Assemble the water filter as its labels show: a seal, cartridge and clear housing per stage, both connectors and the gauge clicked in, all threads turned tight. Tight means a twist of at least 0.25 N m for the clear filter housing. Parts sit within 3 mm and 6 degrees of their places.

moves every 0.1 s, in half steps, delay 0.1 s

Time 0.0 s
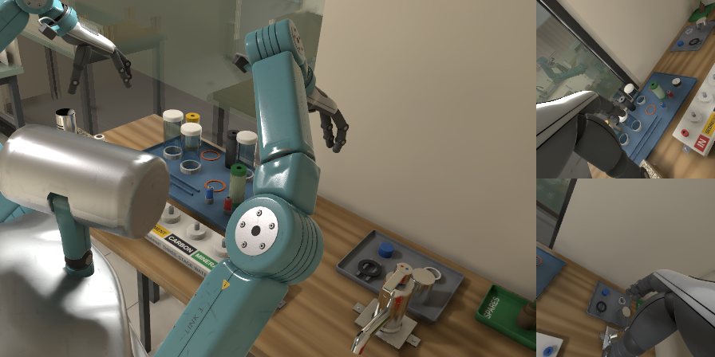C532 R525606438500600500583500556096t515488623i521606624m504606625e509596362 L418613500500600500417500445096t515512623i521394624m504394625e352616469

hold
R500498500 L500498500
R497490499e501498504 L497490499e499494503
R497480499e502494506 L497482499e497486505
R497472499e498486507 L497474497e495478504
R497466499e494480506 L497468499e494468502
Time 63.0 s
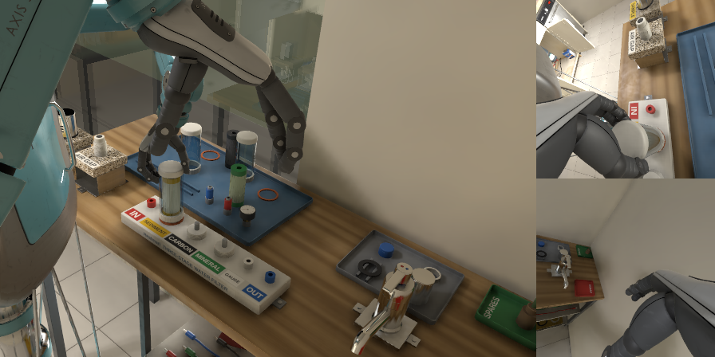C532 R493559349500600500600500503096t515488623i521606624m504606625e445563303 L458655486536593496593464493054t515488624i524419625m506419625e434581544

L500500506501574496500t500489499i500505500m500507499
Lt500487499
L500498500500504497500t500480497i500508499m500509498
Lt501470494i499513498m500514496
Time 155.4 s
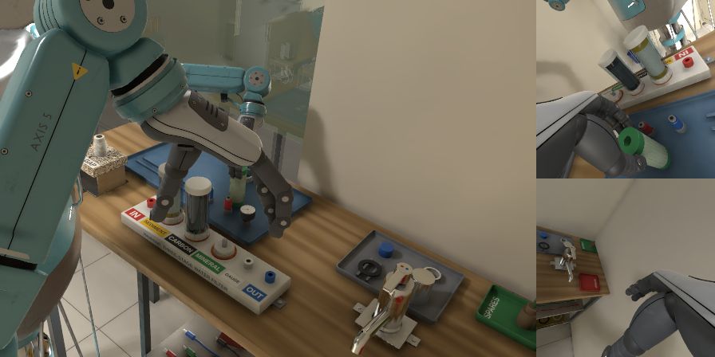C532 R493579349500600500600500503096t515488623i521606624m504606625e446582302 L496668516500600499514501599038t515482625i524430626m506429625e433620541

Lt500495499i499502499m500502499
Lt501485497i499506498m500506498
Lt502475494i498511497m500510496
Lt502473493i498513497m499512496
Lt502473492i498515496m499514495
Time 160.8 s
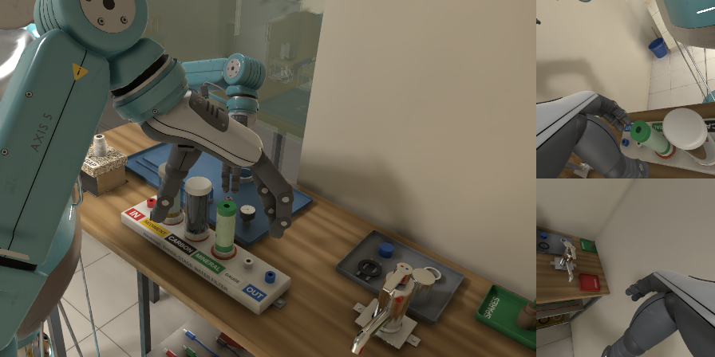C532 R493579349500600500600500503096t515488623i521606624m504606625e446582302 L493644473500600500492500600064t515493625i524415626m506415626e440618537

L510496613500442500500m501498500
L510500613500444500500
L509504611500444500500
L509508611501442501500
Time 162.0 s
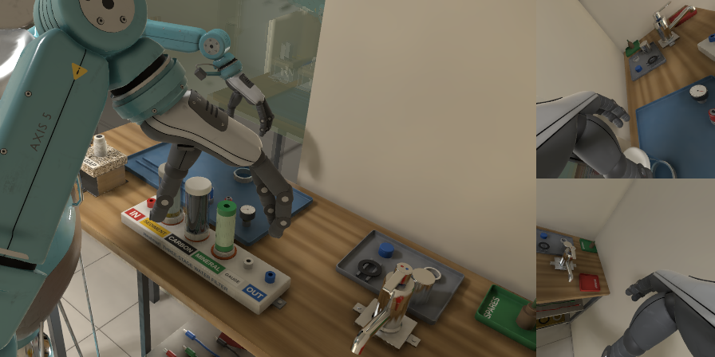C532 R493579349500600500600500503096t515488623i521606624m504606625e446582302 L499650542500600499403500526075t515498625i524409626m507409626e405599556

L501518523
hold
L500502500501500501500
hold
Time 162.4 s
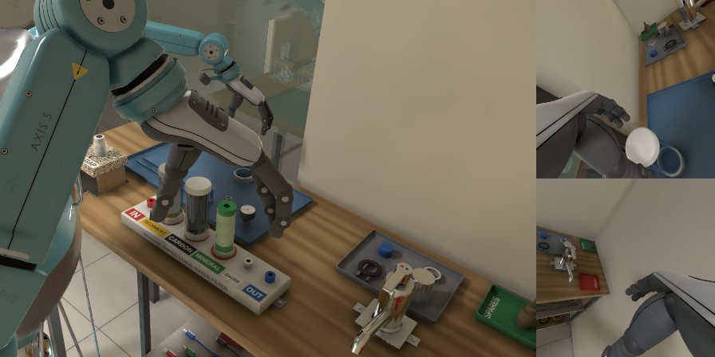C532 R493579349500600500600500503096t515488623i521606624m504606625e446582302 L499654549501600499401501514075t515498625i524409626m507409626e404599556

L501500499500500500500
L500506500t500497500i500504500m500505500
L499522499
L499532499t500497500
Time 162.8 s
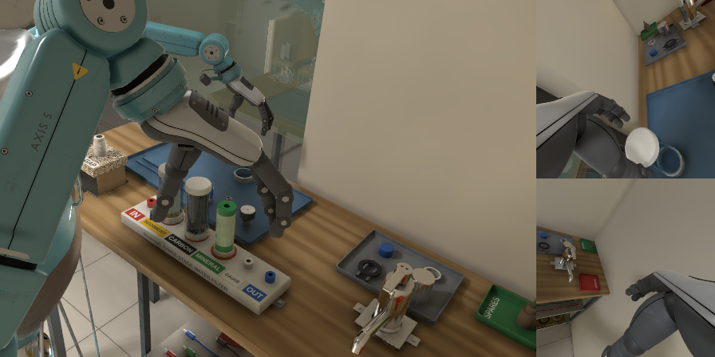C532 R493579349500600500600500503096t515488623i521606624m504606625e446582302 L499654548500600499401500514074t515498625i524409626m507409626e404599556

L499532499t500497500i500504500m500505500
L500524500t500497500i500504500m500505500
L500516500t500497500i500504500m500505500
L500508500t500497500i500504500m500506500
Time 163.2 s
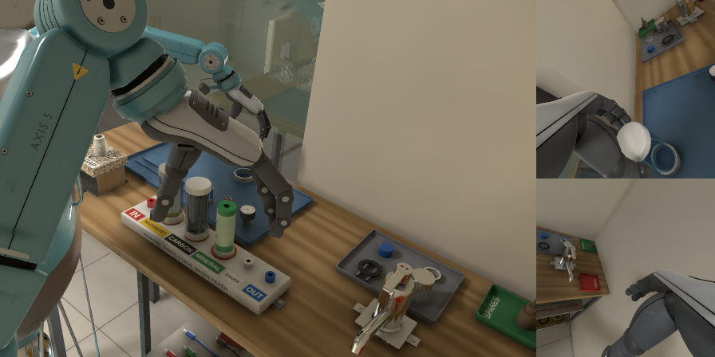C532 R493579349500600500600500503096t515488623i521606624m504606625e446582302 L499660548500600499401500514064t515494625i524415626m507416626e405601556

Lt500497500i500504500m500506500
Lt500497500i500505500m500501500
Lt500497500i500505500
Lt500496500i500505500
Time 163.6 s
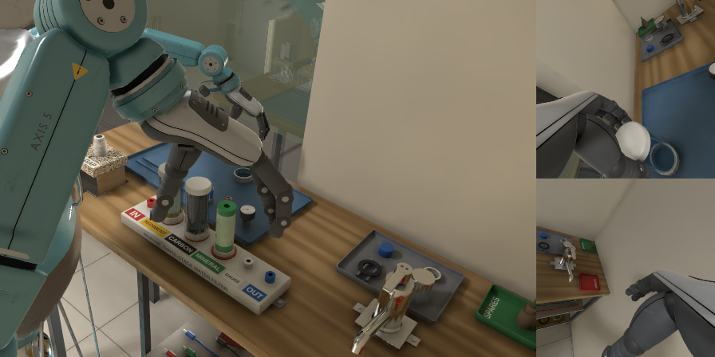C532 R493579349500600500600500503096t515488623i521606624m504606625e446582302 L499661548500600499401500514056t515491625i524420626m507421626e405601556

Lt500496500i500501500
Lt501488499i499506499m500508498
Lt502474496i498513498m499514496
Lt503464491i498520495m499519494
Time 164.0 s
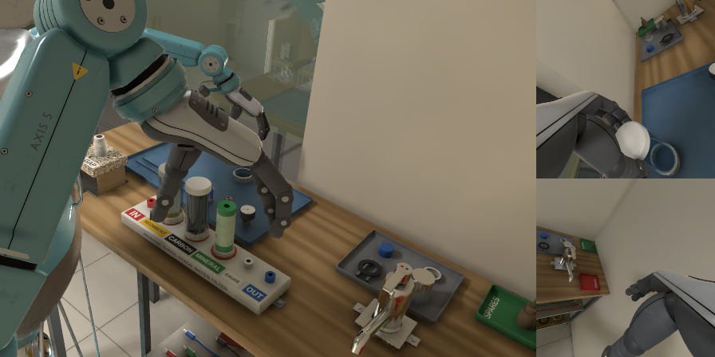C532 R493579349500600500600500503096t515488623i521606624m504606625e446582302 L499661548500600499401500514053t515488625i524421626m507421626e405601556

L500496500i498519496m499517495
L500480500t503463490i498521495m500519495
L500460497500498500500
L499442483500494500500
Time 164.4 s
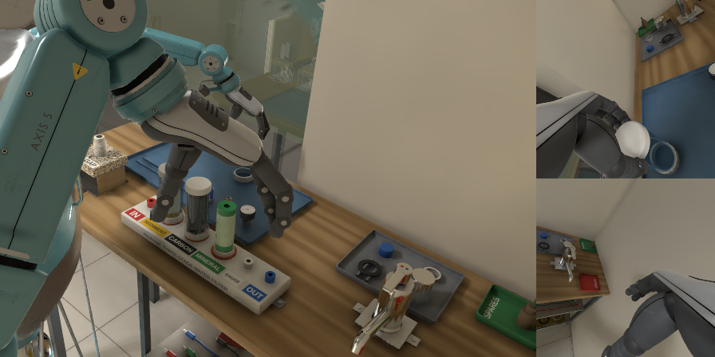C532 R493579349500600500600500503096t515488623i521606624m504606625e446582302 L499660548500600499401500514049t515487625i524423625m506423625e405601556

L497434465500490500500
L495430441500484500500
L493430425500478500500
L493436413500476500500
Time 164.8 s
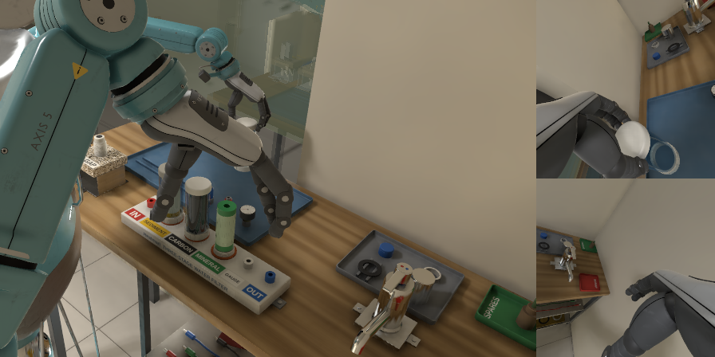C532 R493579349500600500600500503096t515488623i521606624m504606625e446582302 L498647541500600500400500507049t515487624i524423625m507423625e403597556

L493442407499474501500e535522494
L493446404499472501500
L492448403500472500500
L490452401500472500500
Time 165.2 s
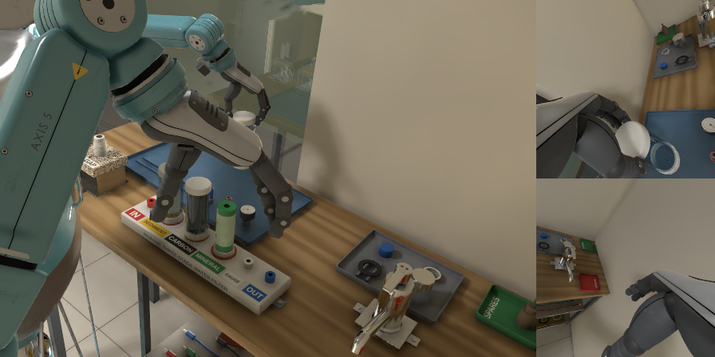C532 R493579349500600500600500503096t515488623i521606624m504606625e446582302 L497635522500600500401500488049t515487624i524423625m507423625e410601555

L490456401500472500500
L491460400499470501500e612518446
L493462398499470501500e611488441
L493466401499472501500e600458445
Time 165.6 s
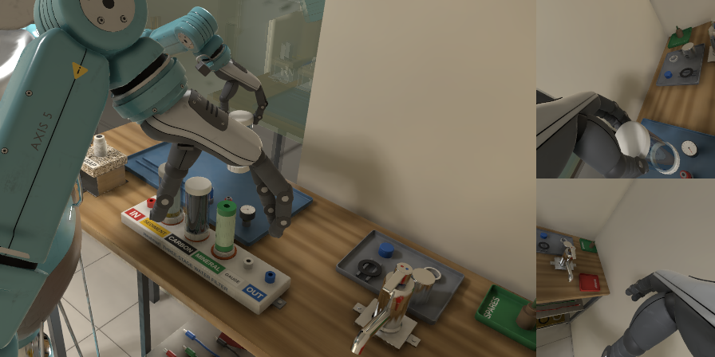C532 R493579349500600499600500503096t515488623i521606624m504606625e446582302 L495625502500600499405500468049t515487624i524423625m507423625e431608547

L492470406499474501500e584418447
L490474404499474501500e571388446
L491476400500472500500e566376431
L492486403500470500500e561396415
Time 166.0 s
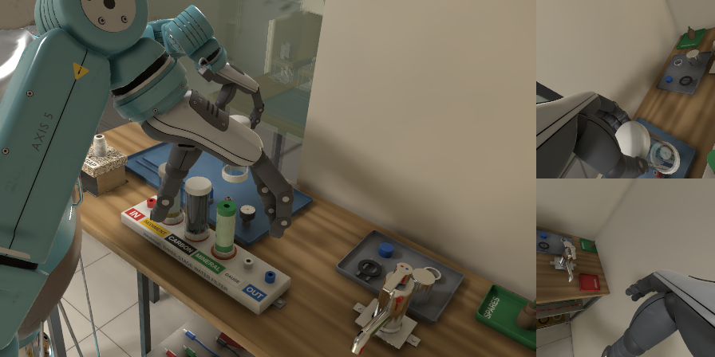C532 R493579349500600499600500503096t515488623i521606624m504606625e446582302 L493619481500600499413500450049t515487624i524423625m507423625e449593535

Re500500497 L493498410500472500500e551422411
L494512432500480500500e535452429
L495524461500488500500e517470461
L498522485t502463490m499518495e505484483
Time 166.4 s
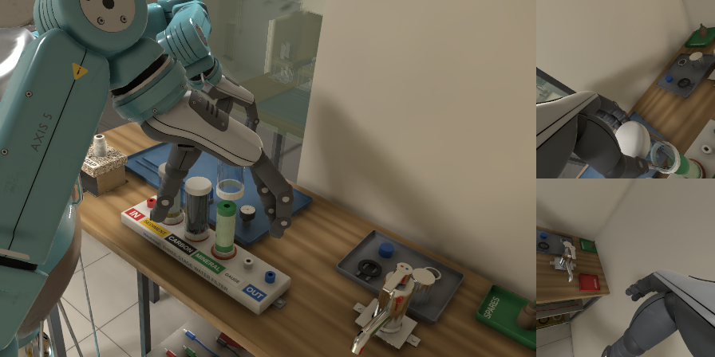C532 R493579349500600500600500503096t515488623i521606624m504606625e447582302 L492618463500600500424500435049t515487624i524423625m507423625e460576518

hold
hold
hold
hold
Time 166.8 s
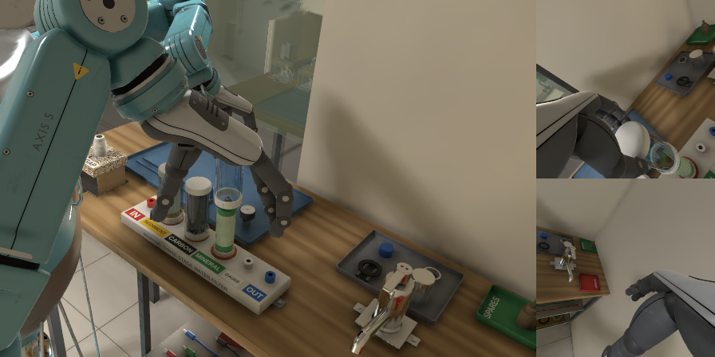C532 R493579349500600500600500503096t515488623i521606624m504606625e447582302 L491621461500600500426500433049t515487624i524423625m506423625e461574516

L503502500497500503500
L503506500496500504500e497498503
L503514500e496492504
L500520500e496488502
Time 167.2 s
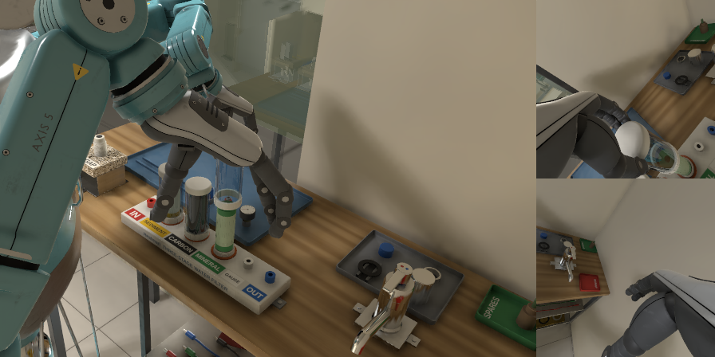C532 R493579349500600500600500503096t515488623i521606624m504606625e447582302 L492622461498600499426498433049t515487624i524423625m506423625e461574516

L500532500e499492499
L500544500e500494497
L500558500e502494491
L499568499e507504490
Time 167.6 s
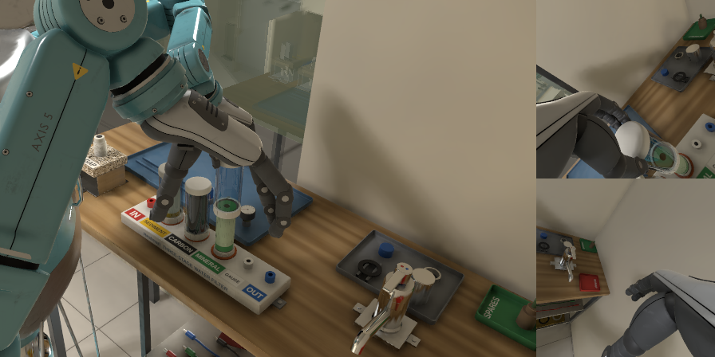C532 R493579349500600500600500503096t515488623i521606624m504606625e447582302 L492627461498600498426497433049t515487624i524423625m506423625e460572516

L500566500e510518493
L500562500
L500550500
R500500500 L500540500
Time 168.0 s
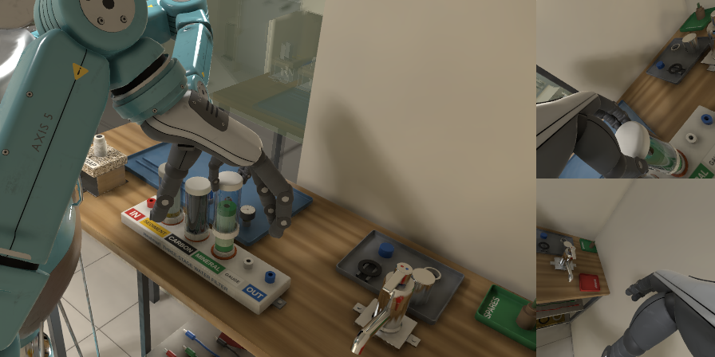C532 R493579349500600500600500503096t515488623i521606624m504606625e447582302 L492642461498600498426497433049t515487624i524423625m506423625e462575514

L500530500
L500524500
L500518500
L500514500
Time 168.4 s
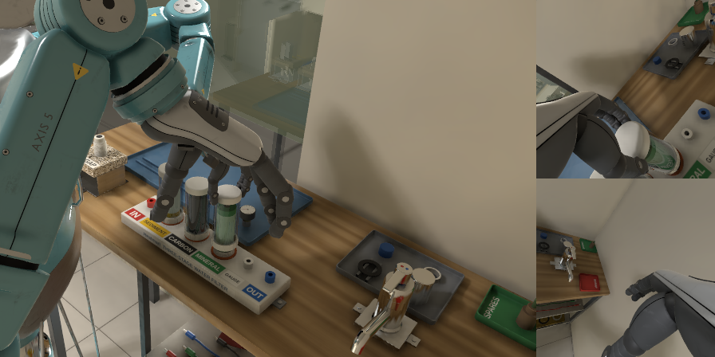C532 R493579349500600500600500503096t515488623i521606624m504606625e447582302 L492650461498600498426497433049t515487624i524423625m506423625e463580513

hold
Lt501463490
hold
hold
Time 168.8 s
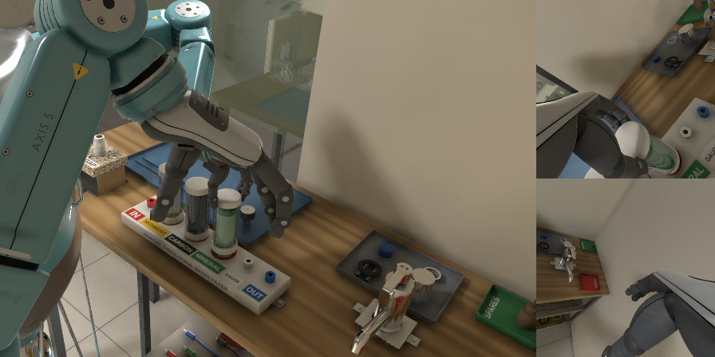C532 R493579349500600500600500503096t515488623i521606624m504606625e447582302 L492652461498600498426497433049t514487624i524423625m506423625e464581513

L500500500500528500500
L500500500500558500500e476486541
L499500499500584500500
L499500499500602500500
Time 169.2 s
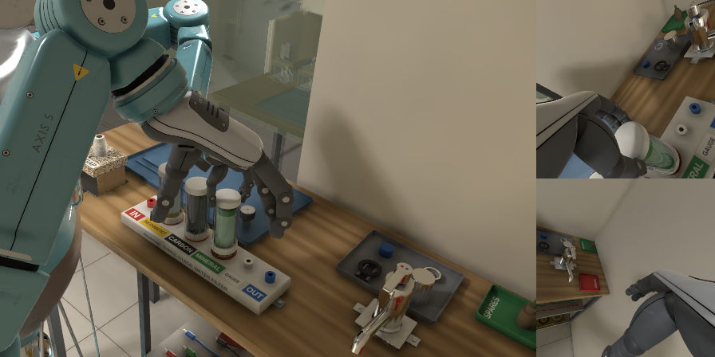C532 R493579349500600500600500503096t515488623i521606624m504606625e447582302 L492652460498600499414497449049t513487624i524423625m506423625e462580517

L499500499500610500500t504463490i498520496e437500583
L499498499500610500500
L497498500499604501500e444494558
L497498500499596501500e462474530
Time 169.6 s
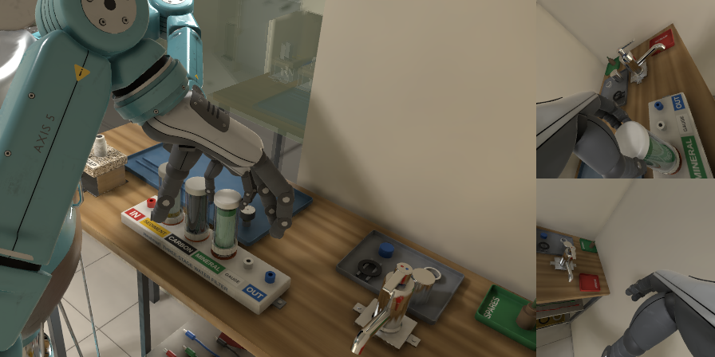C532 R493579349500600500600500503096t515488623i521606624m504606625e447583302 L492652460497600501402497522049t513486624i524423625m506423626e450579532

L496498499499586499500
L497498500499572499500
L497498500499564501500
L497498500500562500500e502528507
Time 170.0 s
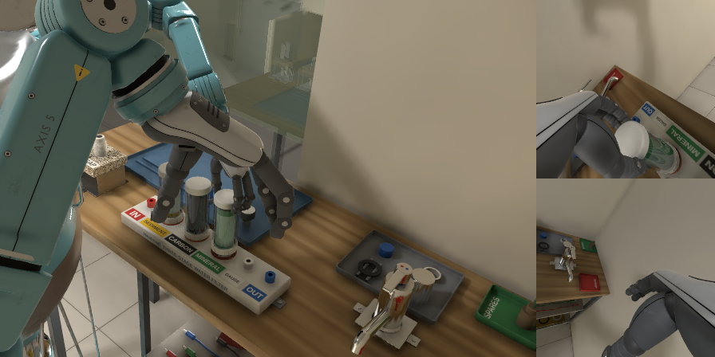C532 R493579349500600500600500503096t515488623i521606624m504606625e447583302 L492652460499600502434498575049t513486624i524422625m506422626e445575536

L497498500500568500500t505464491i497522495e502566513
L497498503499576501500e510582507
L496498502499584501500e522572488
L496498502501594501500
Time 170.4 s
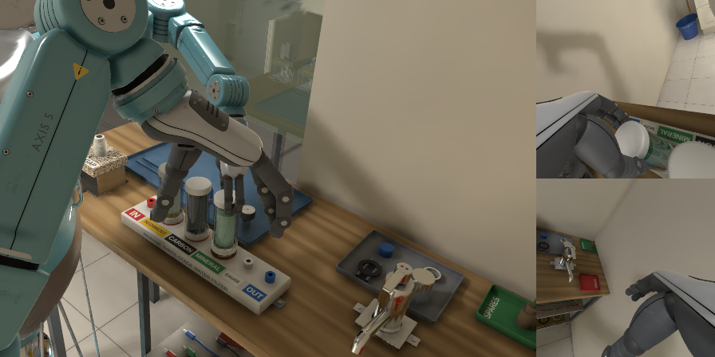C532 R493579349500600500600500503096t515488623i521606624m504606625e447582302 L492652460500600502476498597049t514486624i524422625m506422626e446585538

L496498502500606500500
L497498503500612500500
L497498503500614500500
L497498503503614500500e554500417
